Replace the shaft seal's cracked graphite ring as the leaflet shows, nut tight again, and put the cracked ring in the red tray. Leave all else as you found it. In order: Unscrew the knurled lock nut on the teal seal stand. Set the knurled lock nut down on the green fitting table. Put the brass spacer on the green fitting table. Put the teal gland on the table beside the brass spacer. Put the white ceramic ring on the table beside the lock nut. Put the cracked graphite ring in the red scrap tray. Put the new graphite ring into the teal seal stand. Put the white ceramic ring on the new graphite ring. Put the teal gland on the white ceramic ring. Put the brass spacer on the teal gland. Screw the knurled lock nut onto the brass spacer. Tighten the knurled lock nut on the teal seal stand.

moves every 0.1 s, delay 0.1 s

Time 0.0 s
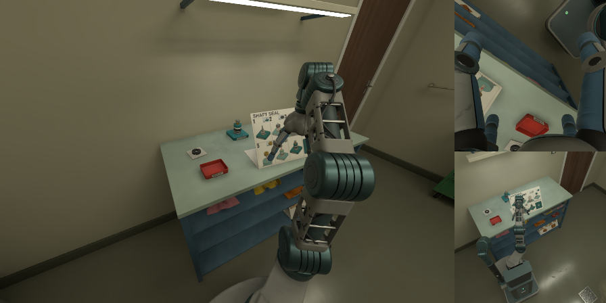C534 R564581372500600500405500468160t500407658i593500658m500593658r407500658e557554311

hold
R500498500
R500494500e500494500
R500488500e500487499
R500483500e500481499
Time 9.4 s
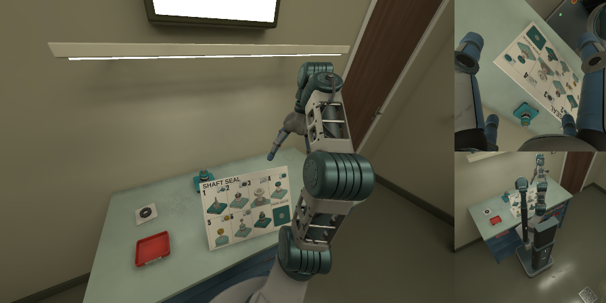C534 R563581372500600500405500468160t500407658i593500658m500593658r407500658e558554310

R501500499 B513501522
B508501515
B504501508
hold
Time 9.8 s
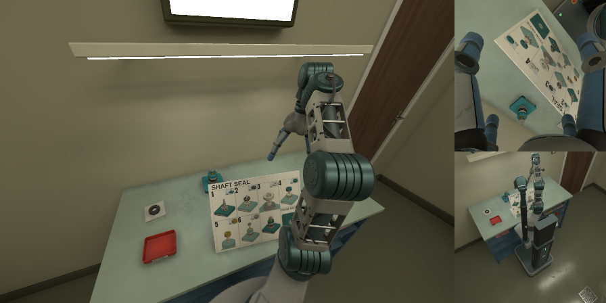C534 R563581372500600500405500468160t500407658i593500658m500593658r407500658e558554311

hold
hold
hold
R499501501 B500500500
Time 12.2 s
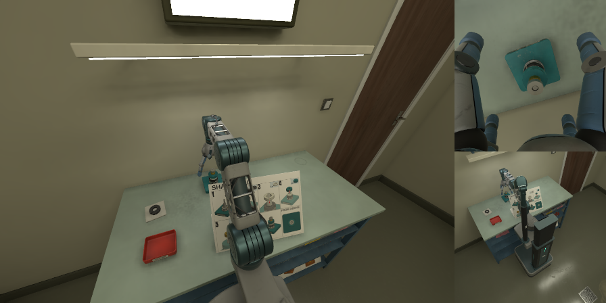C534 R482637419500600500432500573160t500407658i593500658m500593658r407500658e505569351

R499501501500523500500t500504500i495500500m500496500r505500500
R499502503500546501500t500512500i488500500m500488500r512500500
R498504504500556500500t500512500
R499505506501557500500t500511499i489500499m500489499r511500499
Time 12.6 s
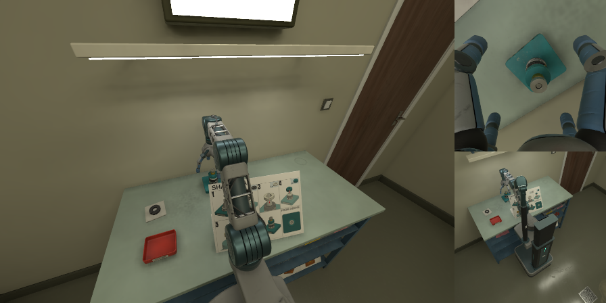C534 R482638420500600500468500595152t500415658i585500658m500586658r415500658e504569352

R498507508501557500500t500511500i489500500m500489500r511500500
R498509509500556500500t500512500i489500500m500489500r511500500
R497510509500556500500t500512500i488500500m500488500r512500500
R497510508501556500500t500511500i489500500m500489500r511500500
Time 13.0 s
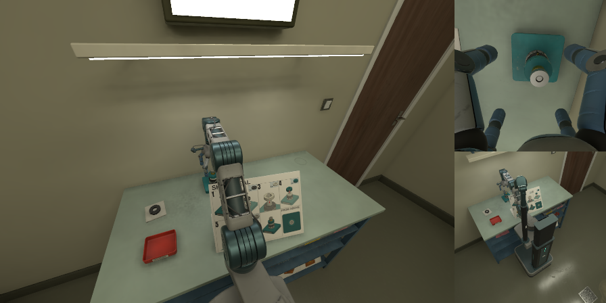C534 R481641424501600500549500587124t500430658i573500658m500573658r428500658e501572354

R498510507501556500500t500512500i489500500m500489500r511500500
R499510506501556500500t500512500i488500500m500489500r511500500
R499510504501557500500t500512500i488500500m500489500r512500500
R499509502501557500500t500512500i488500500m500488500r512500500
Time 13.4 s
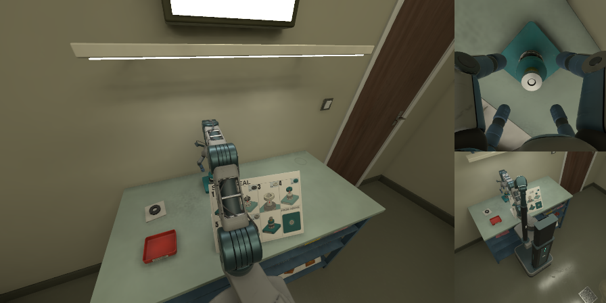C534 R480646426501600500598499522096t500445658i559500658m500560658r441500658e497577356

R499508501501556500500t500512500i488500500m500488500r512500500
R500507501500556500500t500512500i488500500m500488500r512500500
R500505500500556500500t500513500i488500500m500488500r512500500
R500503500500553500500t500505500i487500500m500487500r513500500
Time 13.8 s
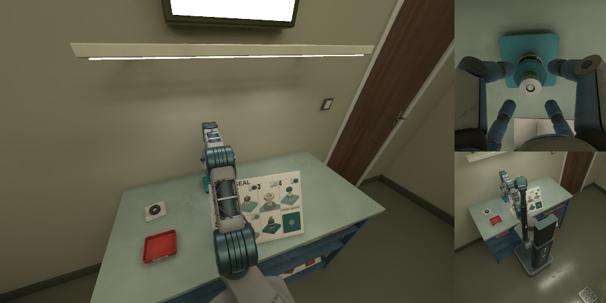C534 R480649427501600500582499442067t500460658i545500658m500546658r455500658e495579357

R500501500501534500500t500506500i494500500m500489500r507500500
Rt500503500i494500500m500494500r506500500
Rt500504499i495500499m500496499r505500499
Rt500509497i485500495m500487495r515500495
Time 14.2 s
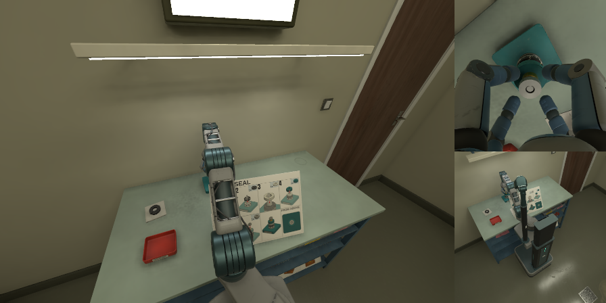C534 R480649427501600500552500415048t500467658i535500658m500534658r465500658e494580356

Rt500500499i498500500m500499500r502500500
Rt500503501i497500501m500497501r503500501
Ri500500502m500500502r500500502
R500501500i497500501m500497501r503500501
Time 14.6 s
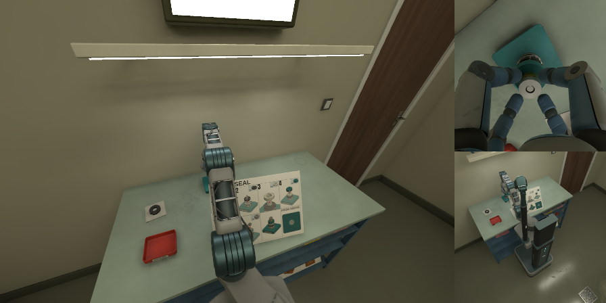C534 R480649427501600500553500415039t500471657i529500657m500529657r471500657e494580356

Rt500505500i495500500m500495500r505500500
R500501500499499501500t500505500i495500500m500495500r505500500
Rt500505500i495500500m500495500r505500500
R500500500500499500500t500500499i500500499m500498500r502500500
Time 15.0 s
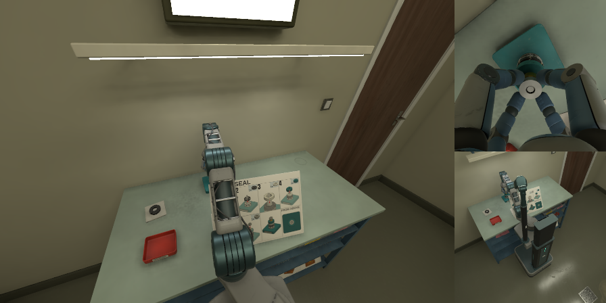C534 R480650427500600500553500415030t500475658i525500658m500525658r476500658e494580357

R500500500t500508496i489500495m500489495r511500495
R500500500500487500500t500515492i478500488m500478488r522500488
R500500500500465500500t500520490i469500483m500471483r529500483
R500499500500449500500
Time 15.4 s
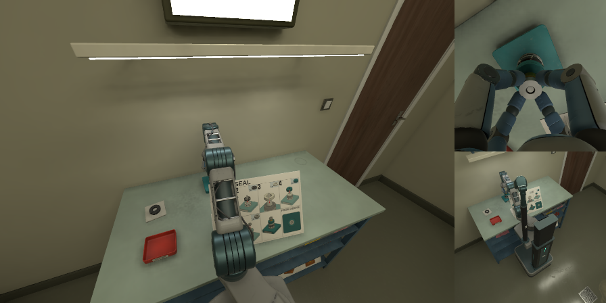C534 R480650427500600500565499424027t500477657i524500657m500523657r478500657e495580357

R500499500500444500500i471500484
R500499500500444500500
R500499500500444500500
R500499500500443501500
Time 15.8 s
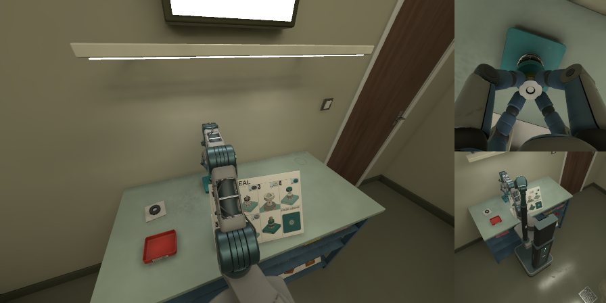C534 R480650427501600500600499494027t500477656i523500657m500523657r478500657e496578357

R500499500500443501500
R500499500500444500500
R500499500500444500500
R500499500500443500500
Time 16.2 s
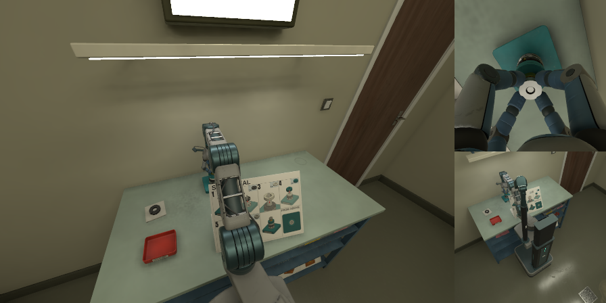C534 R480650427500600501571499570026t500477656i523500657m500523657r478500657e498577357

R500499500500443500500
R500499500500444500500
R500499500499444500500
R500499500499444500500
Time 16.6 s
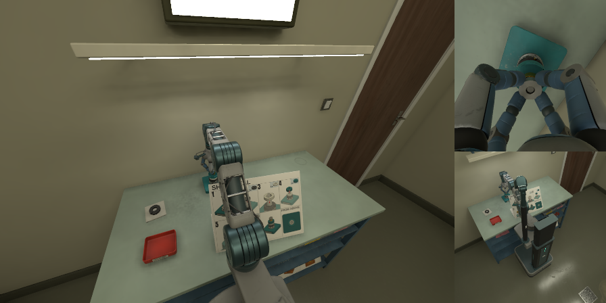C534 R480650427500600501496499600027t500477656i523500657m500523657r478500657e501576358

R499499500500444500500
R499499500500444500500
R500499500500443500500
R500499500500443500500
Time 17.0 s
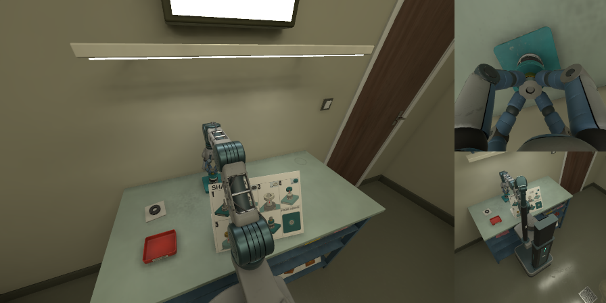C534 R480650427500600500424500565026t500477656i523500657m500523657r478500657e503576359

R500499499500444500500
R500499499500444500500
R500499499500444500500
R500499499500443500500
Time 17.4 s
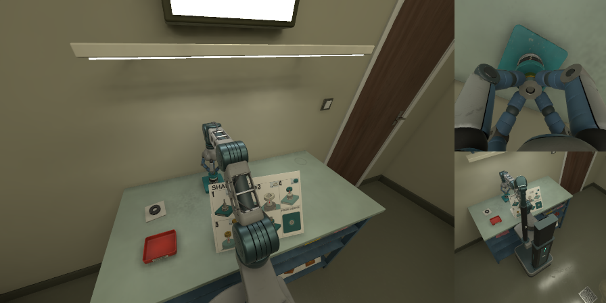C534 R480649427500600500401500488026t500477656i523500657m500523657r478500657e506577360

R500499500500443500500
R500499500500444500500
R500499500500444500500
R500499500500444500500
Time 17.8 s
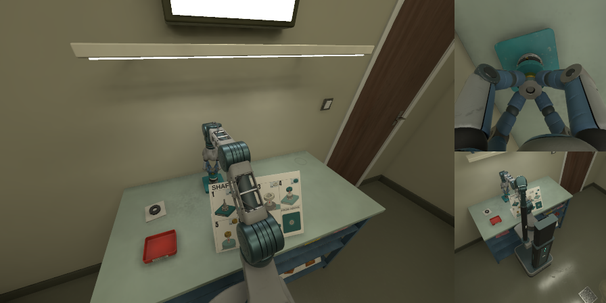C534 R480649427500600499442499418026t500477656i523500657m500523657r478500657e507578361

R500499500500444500500
R500499500500456500500
R500499500500478500500
hold
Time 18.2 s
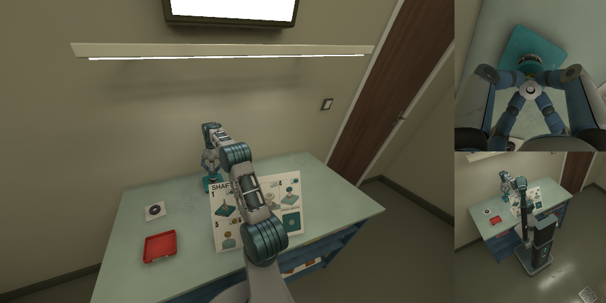C534 R480649427500600499508499400026t500477656i523500657m500523657r478500657e509579362

hold
R500499500501500500500
hold
Rt500509496i485500493m500485493r515500493
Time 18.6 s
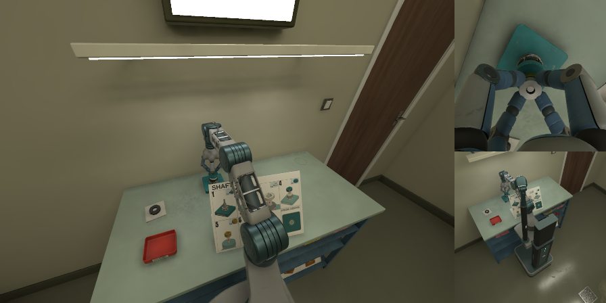C534 R480649427500600500510500400026t500477656i523500657m500523657r478500657e509579361

Rt500501500i499500500m500501500r499500500
R500500500500501500500t500498500i502500500m500502500r498500500
Rt500496500i504500500m500504500r496500500
R500500499500513500500t500494500i505500500m500506500r494500500
R501500500500534500500t500494500i505500500r494500500
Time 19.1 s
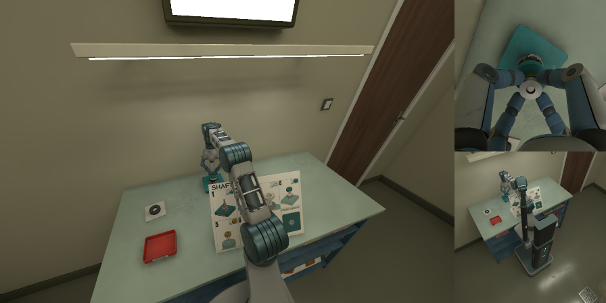C534 R480649427500600500509500400032t500475657i526500657m500526657r475500657e509579361

R500500500500550500500t500497500
R500500500500556500500
R500500500500556500500
R500500500500556500500t500500501
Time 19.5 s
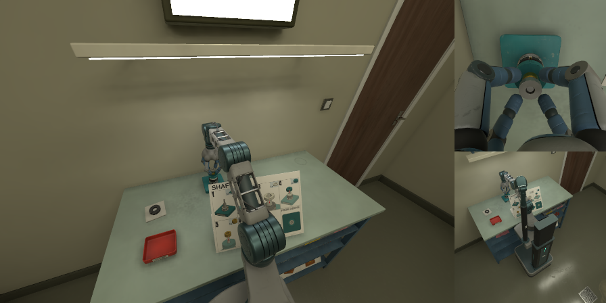C534 R480649427500600500448500415042t500469657i531500657m500531657r469500657e508578361

R500500500500556500500
R500500500500556500500
R500500499500556500500
R500500499500556500500
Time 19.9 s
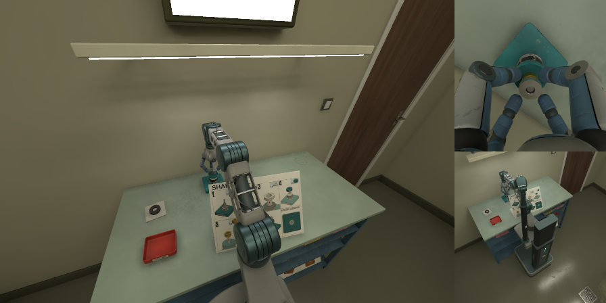C534 R480649427500600500402500480043t500469658i531500657m500531657r469500657e506577360

R500499500500556500500
R500499500500557500500
R500500500500556500500
R500500500500556500500
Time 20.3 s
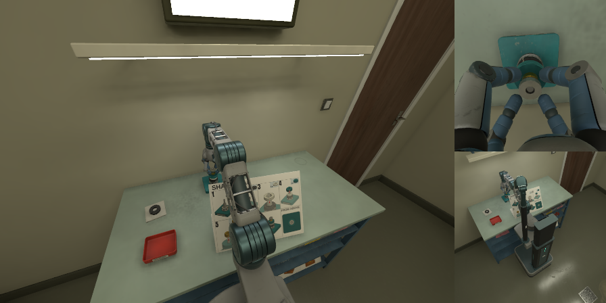C534 R480649427500600500419500559043t500469658i531500657m500531657r469500657e503576359

R500500500500556500500
R500500500500556500500
R500500500500556500500
R500500500500556500500
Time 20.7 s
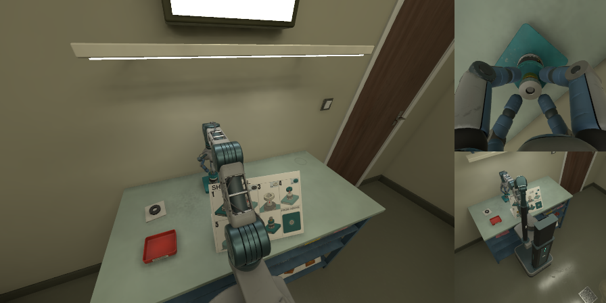C534 R480649427500600500489500599043t500469658i531500657m500531657r469500657e501576358

R500500500500556500500
R500500500500556500500
R500500500501556500500
R500500500501556500500
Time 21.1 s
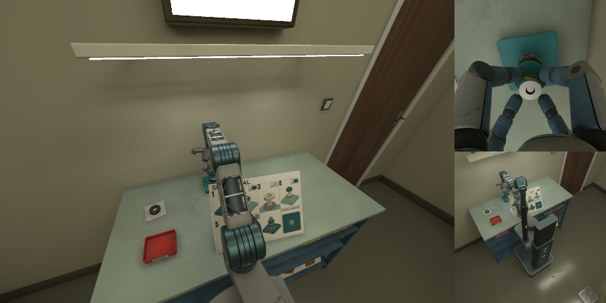C534 R480649427500600500566500575043t500469658i531500657m500531657r469500657e499577358

R500499500500544500500
R500500500500522500500
hold
hold
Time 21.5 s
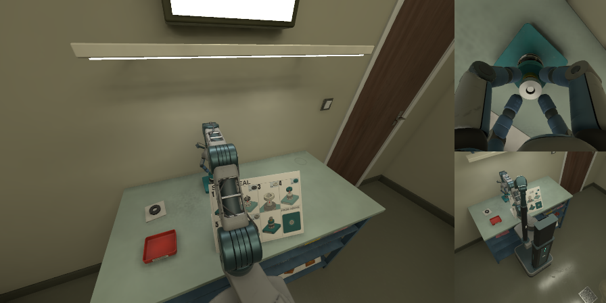C534 R480649427500600500597500524043t500469658i531500657m500531657r469500657e498578357

hold
Rt500506500i495500500m500495500r505500500
hold
R500499500500499500500t500506500i495500500m500495500
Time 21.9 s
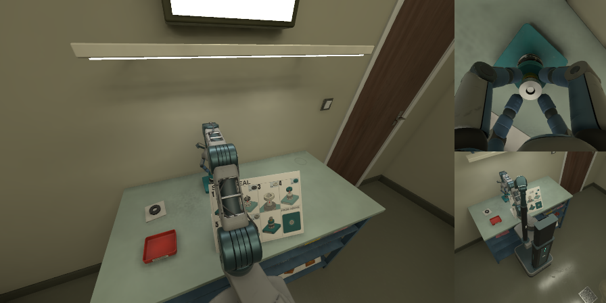C534 R480649427500600500597500524037t500472658i529500657m500529657r471500657e497577357

Rt500506500i495500500m500495500r505500500
R501500500500499500500t500506499i495500500m500495500r505500500
R501500500t500501499i498500500m500499500r505500500
Rt500506497i493500497m500492497r506500497
